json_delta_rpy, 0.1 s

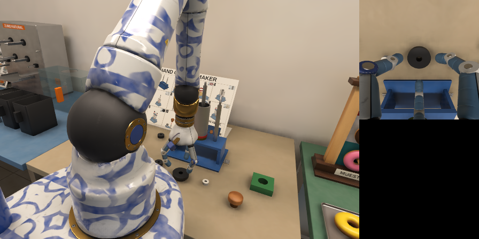R 390 5 63, -1 0 -100, 51 86 0, 68, tips 0 -42 147, 36 21 146, -36 21 146. Base. Camera -162 -204 511, 83 34 -44, 40 -91 5

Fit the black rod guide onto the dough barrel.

{"arm": {"position": {"x": 0.0, "y": 0.1, "z": -6.2}, "grip": 0.47}}
